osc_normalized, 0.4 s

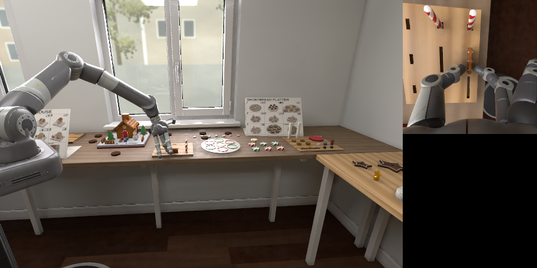R 699 4 47, 20 -28 -94, -71 -70 6, 19, tips 0 -22 176, 30 123 158, 0 21 178, -30 125 157. Base. Camera 15 -875 505, 70 64 -32, 67 -74 -1

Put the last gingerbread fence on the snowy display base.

[0.002, 0.000, -0.002, 0.000, 0.000, 0.000, 0.89, 0.000, 0.037, 0.000, 0.000, 0.000, 0.000, 0.000, -0.030, 0.000, 0.000, 0.000, 0.000, 0.000, 0.000, 0.000]
